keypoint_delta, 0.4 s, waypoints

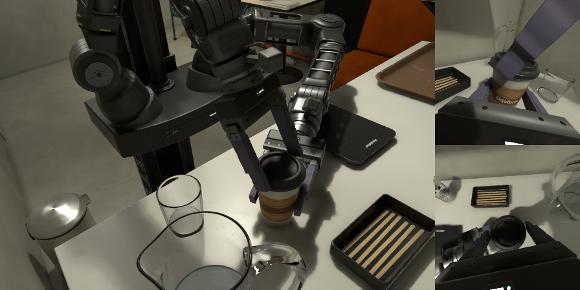R 71 344 379, 34 89 -29, -65 0 -76, 92. L 66 419 369, -43 24 -87, -90 0 44, 69. Camera 472, -6 61 79, 100 9 0

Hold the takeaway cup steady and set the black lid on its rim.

R500504500510500511490500488 L500499500505502498498502503
